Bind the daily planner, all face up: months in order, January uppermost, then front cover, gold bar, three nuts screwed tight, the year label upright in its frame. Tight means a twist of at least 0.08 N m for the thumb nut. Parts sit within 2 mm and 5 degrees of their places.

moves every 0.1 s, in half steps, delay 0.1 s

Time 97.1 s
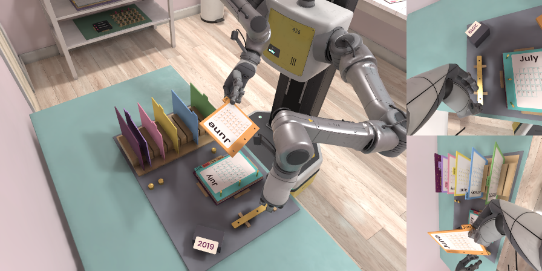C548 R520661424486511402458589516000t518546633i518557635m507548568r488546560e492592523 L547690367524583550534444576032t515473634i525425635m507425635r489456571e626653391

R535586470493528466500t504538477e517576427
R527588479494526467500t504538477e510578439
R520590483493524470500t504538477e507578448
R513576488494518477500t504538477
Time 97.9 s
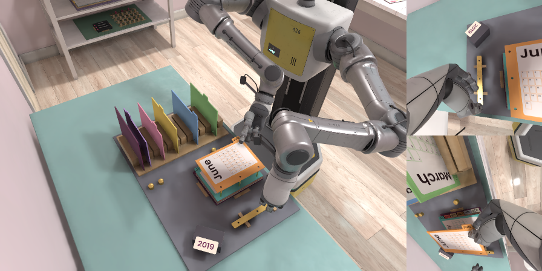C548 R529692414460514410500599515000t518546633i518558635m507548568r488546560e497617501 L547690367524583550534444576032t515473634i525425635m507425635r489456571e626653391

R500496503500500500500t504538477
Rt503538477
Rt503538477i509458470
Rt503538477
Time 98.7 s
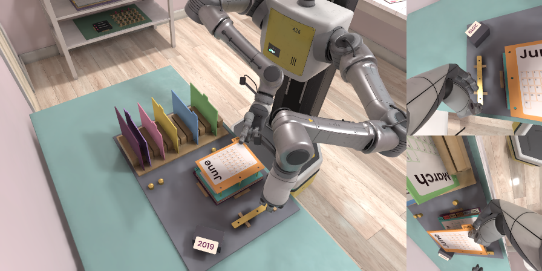C548 R529693414460514410500599516000t518546633i518557635m507548568r488546560e497618501 L547690367524583550534444576032t515473634i525425635m507425635r489456571e626653391

R502508503t503538478
R501510504498498501500t503538478
R501510504t503538478
R501506504498500501500t503538478
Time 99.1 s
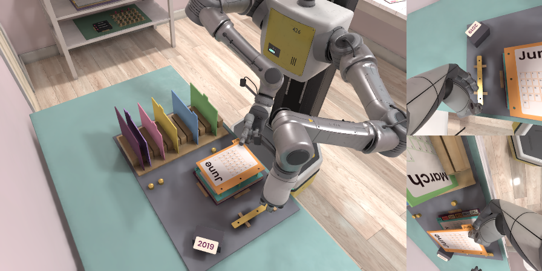C548 R529695414460514409500599515000t518546633i518557635m507548568r488546560e497619500 L547690367524583550534444576032t515473634i525425635m507425635r489456571e626653391

R502504503t503538478
R502504503t503538477
R502504503t503538477
R498504501t503538478
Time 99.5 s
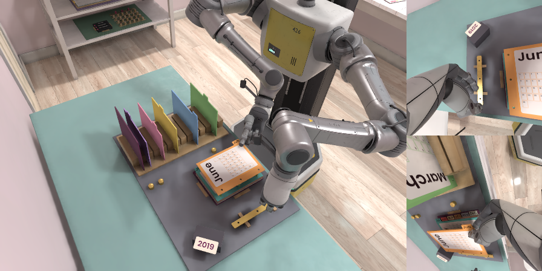C548 R529696414460513409499599515000t518546633i518557635m507548568r488546560e497620500 L547690367524583550534444576032t515473634i525425635m507425635r489456571e626653391

Rt503538478
R500500503501500502500t503538478
R502500503505500504500t503538478
R504500502508500504500t503538478
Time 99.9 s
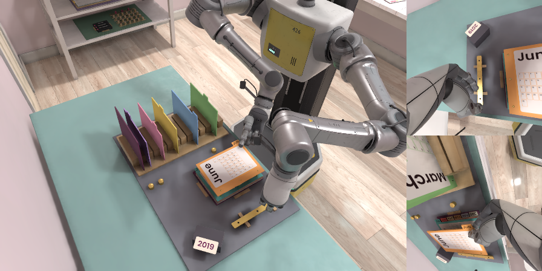C548 R529697414460514409498599516000t518546633i518557635m507548568r488546560e497620499 L547690367524583550534444576032t515473634i525425635m507425635r489456571e626653391

R503500500508500504500t503538478
R501502502509500506500t503538478
R500502500510500507500t503538478
R500500500507500507500t503538478
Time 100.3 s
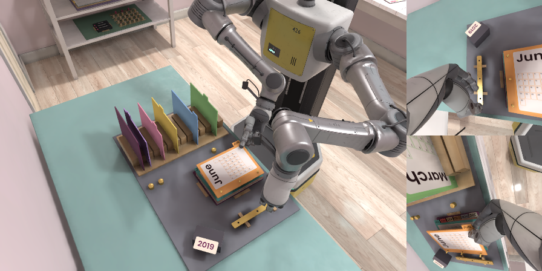C548 R529698414459518411495597522000t518546633i518557635m507548568r488546560e499620498 L547690367524583550534444576032t515473634i525425635m507425635r489456571e626653391

R501500502506500505500t503538478i509457470
Rt503538478
Rt503538478
Rt503538478
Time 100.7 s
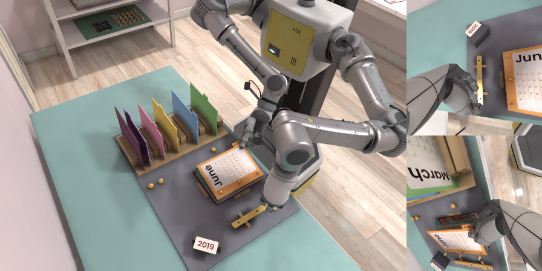C548 R529699414459521411492596527000t518546633i518558635m507548568r488546560e501620497 L547690367524583550534444576032t515473634i525425635m507425635r489456571e626653391

Rt503538478
Rt503538478
Rt502538478
Rt500520491i504476488
Rt500501500i500499500
Rt500500499i500501500
Rt500500499i500501500
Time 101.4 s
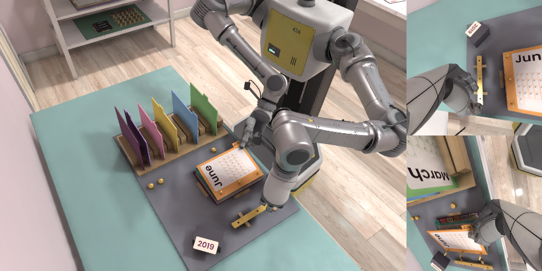C548 R529698414459521411492596526000t518544633i518558635m507548568r488546560e501620497 L547690367524583550534444576032t515473634i525425635m507425635r489456571e626653391

Rt500500499i500500499
Ri500500499
R502498506t500499500i500501499
R504496509e504496499
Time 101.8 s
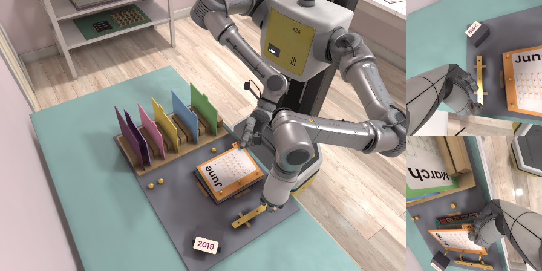C548 R529698414459521411492596526000t517543633i518560635m507548568r488546560e501620497 L547690367524583550534444576032t515473634i525425635m507425635r489456571e626653391

R507494517e506492501
R513492528t499498501i499501500m499499512r501497511
R509474533501496504500t500507498i500492497m499499510r501497509
R497446534501488512500t501516494i502483493m500500504r500499504
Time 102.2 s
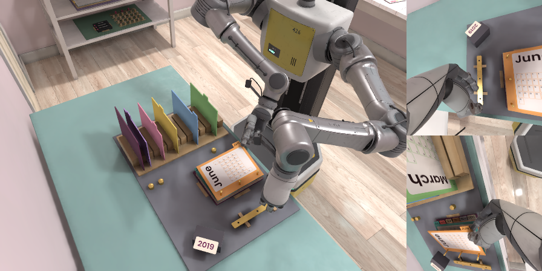C548 R531698417459521411492596526000t517541633i518562635m507547571r489545563e502618497 L547690367524583550534444576032t515473634i525425635m507425635r489456571e626653391

R483416534504482519500t502521491i504480491m500500497r500500497
R467392533506476525500t501517493i503484493r500500497e480416561
R451388528507472530500t499494502i499508502m500500505r500500504e472416574
R434400525506468533500t499496501i499505502m500500504r500500504e460432582
